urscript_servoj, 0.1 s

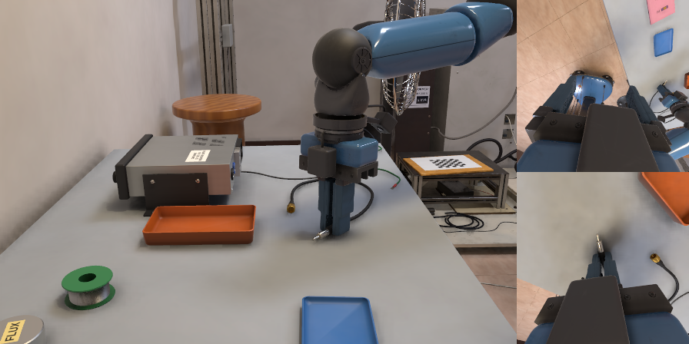R joints 22 19 68 1 -85 -14, 527 -393 13, 5 0 -100, -15 -99 0, 10. L joints -26 52 58 0 -110 26, 635 -59 273, 0 0 -100, 0 -100 0, 94. Torso joints 755. Camera 1099 -97 311, -76 -56 -33, -59 81 -3
servoj([0.3849, 0.3389, 1.1825, 0.0142, -1.4776, -0.2366]) # right
rq_move(228) # right
servoj([-0.4593, 0.9040, 1.0137, -0.0003, -1.9181, 0.4588]) # left
rq_move(0) # left
set_torso([0.755])

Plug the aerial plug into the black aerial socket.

servoj([0.3874, 0.3312, 1.2373, 0.0138, -1.5247, -0.2297]) # right
rq_move(254) # right
servoj([-0.4593, 0.9031, 1.0159, -0.0003, -1.9192, 0.4588]) # left
